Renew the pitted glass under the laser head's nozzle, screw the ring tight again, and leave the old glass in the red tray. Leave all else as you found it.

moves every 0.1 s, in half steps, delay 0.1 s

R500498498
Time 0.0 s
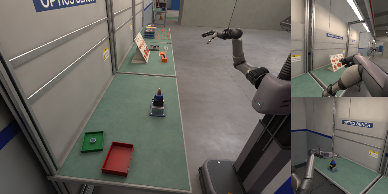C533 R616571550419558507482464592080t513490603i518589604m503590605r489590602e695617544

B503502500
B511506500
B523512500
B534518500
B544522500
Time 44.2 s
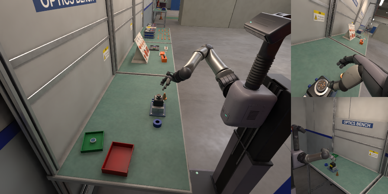C533 R535634475448585497494499600049t512508605i520570605m505571605r492534555e608582509

R492524477498494500500
R498512490
hold
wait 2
Rt501499500i500501500m500499500
Rt500495501i498506501m499491498
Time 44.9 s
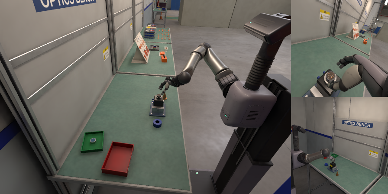C533 R533638470448585494490501599049t512508605i520570605m505571605r492534555e602579505

Rt501489500i496512500m499473483
Rt500485499i495515499m500469467
Rt500486498i494512498m500478463
hold
Ri498502499
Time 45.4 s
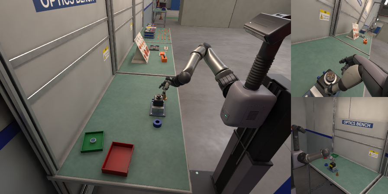C533 R534638470448585494490501599056t512494604i515587605m505538574r492534555e602579505

Rm500499496
hold
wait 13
Rt500502501i500499501
R500502498t500514501i500491501
R498506498t500513501i500488501
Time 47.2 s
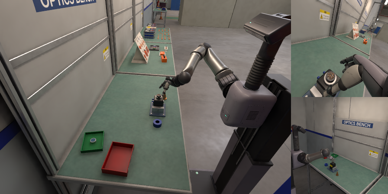C533 R534638470448585494490501599059t512490603i513587604m505536562r492534555e602579505

R496512499i500488500
R494518499t501505499i500489500
R494522499t500505499i500495500
R493524497t500509500i500495500
R493522497t500501500i500498500
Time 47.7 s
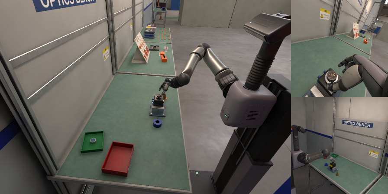C533 R532641470448585494490501599036t513504605i513570606m505536562r492534555e600579505

R495518497t500504500i500493500m500500499r500500499
R496514499i500498500m501500500r500500501
R498510498i500495500
R498508498t500503500i500494500m500500501r500500501
R498506498t500504500
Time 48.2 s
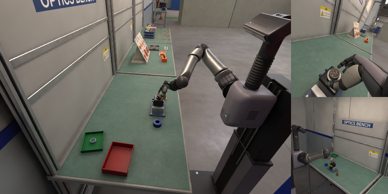C533 R531645470448585494490500600027t513510605i513565606m506536562r492534556e598580504

R500504498t500504500i500494500
R500502498t500505500i500494500
Rt500505500i500499500
Rt500506500
Rt500501499i500497499
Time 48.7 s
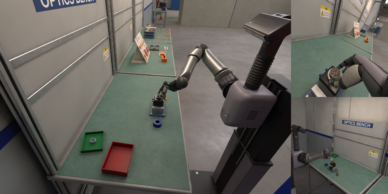C533 R531646471448585494490500600018t513516605i513558606m505536563r492534556e597580504

R499498496t500505499i501490498m500500499r500500499
R500490498t501510497i502485496m500500497r500500497
R502478498t501514497i502482495
R501458496m500500497
R501444496t501510498i501488497m500500497r500500498
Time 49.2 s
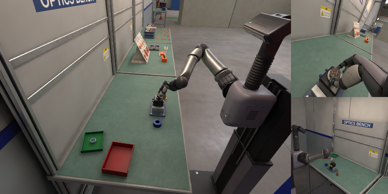C533 R531645471448585494490501600016t513517604i513557605m505536560r492534553e598580504

R500450498t500506499i501493498r500500498
R500466500m500500497r500500498
Rt500507499r500500498
Ri501493499m500500498
hold
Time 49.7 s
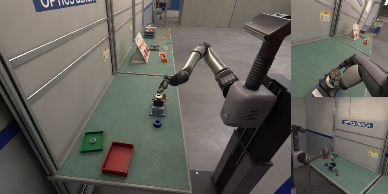C533 R531636470448585494490501599017t513516604i512556605m505536556r492534551e601577504

Rm500501499r500501499
hold
hold
B501499506
B502499517
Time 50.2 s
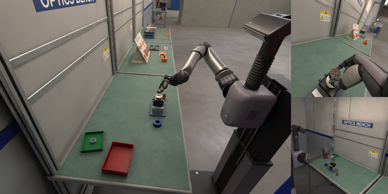C533 R531636470448585494490501599018t512516604i512557606m505537555r492535549e601577504

B504498529
B506498540
B509497550
B510497558
B511496566
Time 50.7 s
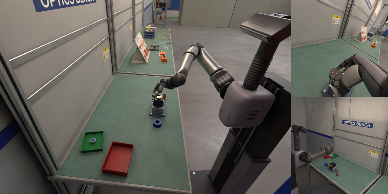C533 R520636455449585487476501597018t512516604i512557606m505537555r492535549e587577500

B511496572
R502498496 B512496576
B512496578
B513496578
B512496576
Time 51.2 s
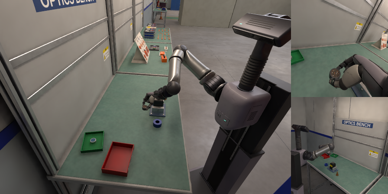C533 R505636422455585474450500587018t512516604i512557606m505537555r492535549e558577483

B512496573
B511497568
B510497560
B508497551
B506497542
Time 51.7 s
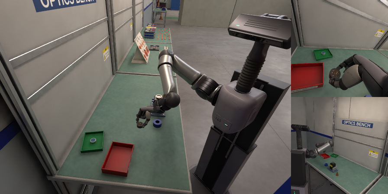C533 R500637388463585463430500572018t512516604i512557606m505537555r492535549e535577460

B505498532
B503499520
hold
hold
hold
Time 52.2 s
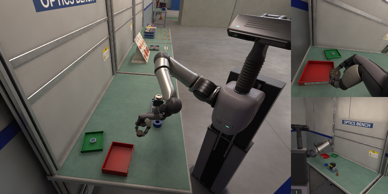C533 R500637377466585460424500565018t512516604i512557606m505537555r492535549e528577450

R491508496500502500500 B500500501
R476518489500506500500
R454536478500512500500
R437552469500520500500
R421566463500528500500
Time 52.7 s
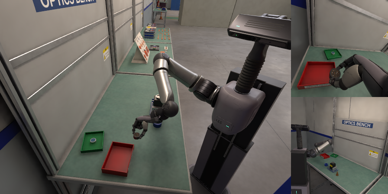C533 R495641375464585462428501569018t512516604i512557606m505537555r492535549e527578446

R413576460500532500500t502509499i501491498r500501499
R418578461499532502500t502511498i502490497m500500499
R427574465499528502500t502512498i502488497r500501498
R448560477499520502500t501513497i502487496
R469542486500512500500t501515497i502486496m500501499
